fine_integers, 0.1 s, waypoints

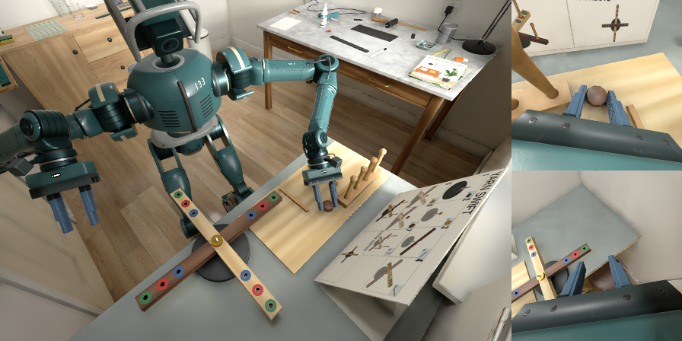R 434 -332 255, 68 -12 -72, -18 -98 -1, 43. L 564 266 26, 72 -19 -67, -26 -96 -1, 37. Base. Camera 849 -111 716, -58 27 -77, 48 88 -5
43398,-33243,25451,28441,-2659,11495,4251,56447,26563,2611,27563,-3774,12311,3697,0,0,0

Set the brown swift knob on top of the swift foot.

43407,-33245,25446,28429,-2653,11468,4251,55932,23750,6987,27563,-3790,12305,0,0,-14,-1
